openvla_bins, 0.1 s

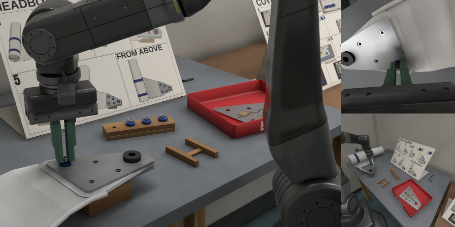R -180 69 970, -1 91 41, -92 15 -36, 8. Base. Camera 530, 1 -92 -40

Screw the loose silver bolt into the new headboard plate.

128 128 128 128 169 146 0 128 128 128
